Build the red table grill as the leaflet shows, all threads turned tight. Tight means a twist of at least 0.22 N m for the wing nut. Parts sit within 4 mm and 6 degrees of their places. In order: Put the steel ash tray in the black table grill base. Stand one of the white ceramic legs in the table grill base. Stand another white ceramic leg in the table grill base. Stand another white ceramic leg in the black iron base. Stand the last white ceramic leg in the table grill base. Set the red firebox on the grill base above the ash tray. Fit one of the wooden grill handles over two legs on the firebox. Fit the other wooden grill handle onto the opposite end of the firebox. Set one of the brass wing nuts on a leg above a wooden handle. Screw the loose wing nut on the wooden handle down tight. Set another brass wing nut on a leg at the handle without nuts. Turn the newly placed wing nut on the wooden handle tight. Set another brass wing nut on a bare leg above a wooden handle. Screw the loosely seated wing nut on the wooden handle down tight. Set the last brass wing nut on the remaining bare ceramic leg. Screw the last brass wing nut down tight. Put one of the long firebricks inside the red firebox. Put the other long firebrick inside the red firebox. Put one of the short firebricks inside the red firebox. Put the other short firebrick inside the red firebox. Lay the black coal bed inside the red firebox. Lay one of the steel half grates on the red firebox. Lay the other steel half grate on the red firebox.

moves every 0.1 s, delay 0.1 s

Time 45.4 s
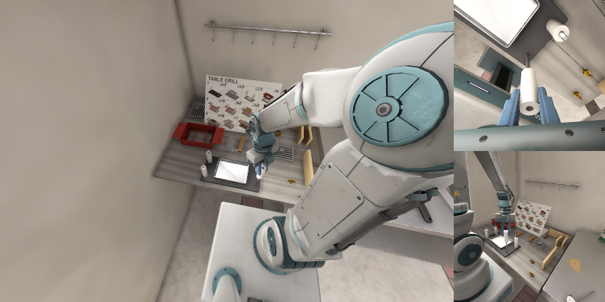C555 R537640321514597479584500554024e542519276

R500535500
R501540500
R500539500
R501536499
R501528500
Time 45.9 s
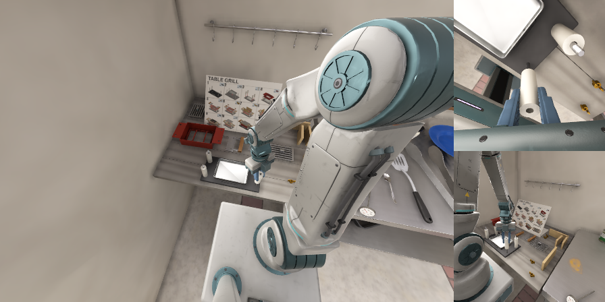C555 R537658321514597478584500554024e541525295

R501518499
R501507499
R501502499
hold
hold
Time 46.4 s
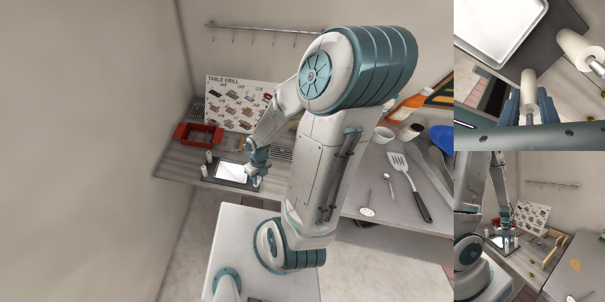C555 R537664321514597479584500554024e540527300

R500500500
hold
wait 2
R500499500500500500514
R501499500
hold
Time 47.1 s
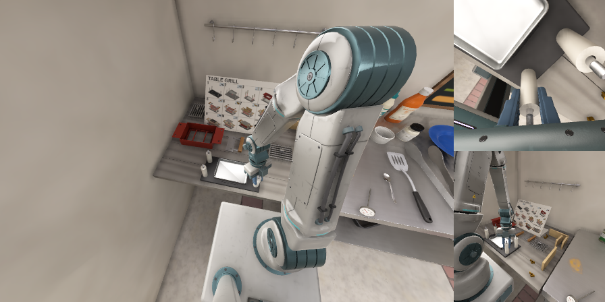C555 R537664321514597479584500554038e540527300

R501499499
hold
hold
hold
R500488501
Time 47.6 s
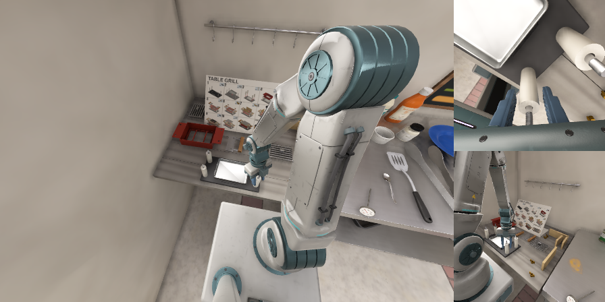C555 R537664321514597479584500554038e540527299

R500474501
R498459504
R494455509500502500540
R483467526501505501540
R474485540502508502540
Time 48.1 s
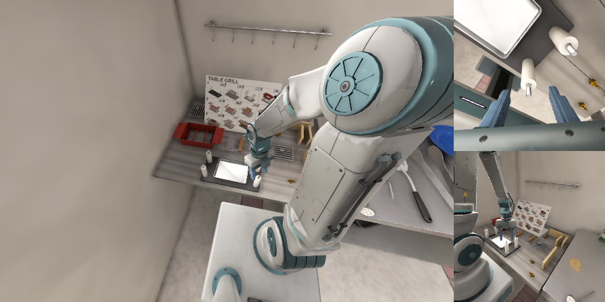C555 R534647326513597479585500552078e541521286

R469499550503510502500
R468504551503511502500
R467506549503511502500
R466507549504512502500
R464507548504512501500
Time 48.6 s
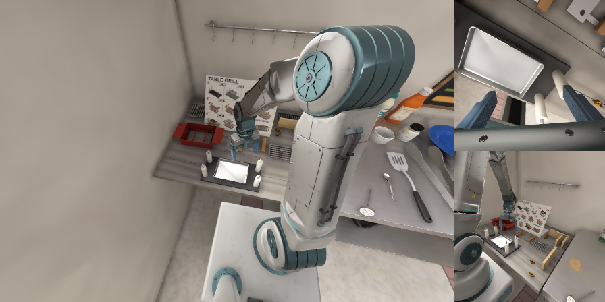C555 R518648350507598482594500535095e537529302

R463507546505512501500
R461507544505512501500
R460507543505513502500
R457507541505513501500
R455507539505512501500
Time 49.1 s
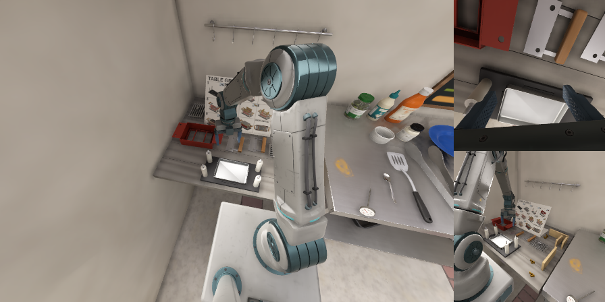C555 R498652372502599489599500514095e527539316

R453507536504512501500
R453507534504512501500
R452508533504511500500
R451509531505511500500
R452511530505510500500
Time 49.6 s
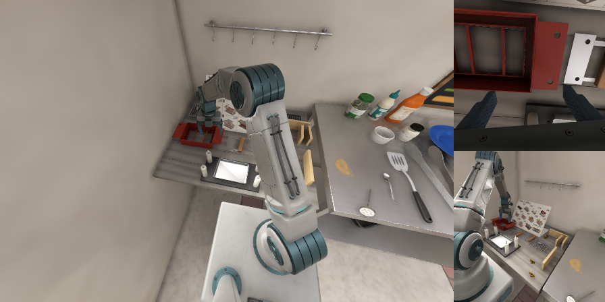C555 R474656389500600495600499494095e513553326

R455513528504509500500
R466515522503507500500
R478516515502505500500
R491510507
hold
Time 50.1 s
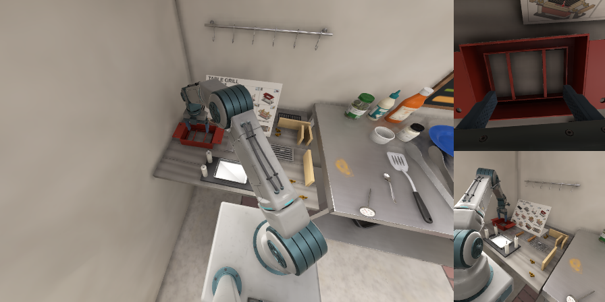C555 R459662398501600499599499483095e502567331

hold
hold
hold
R501507502
R502515504
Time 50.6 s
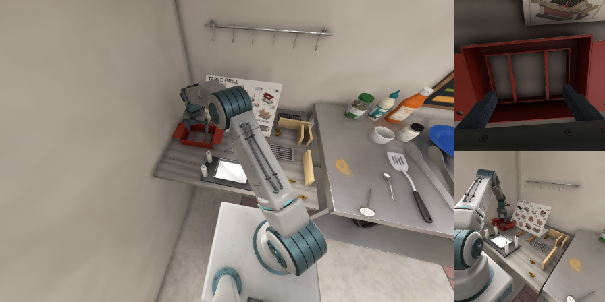C555 R459663398500600500599500484095e502567331

R502523504
R501526502
R501527500
R501526500
R500521500
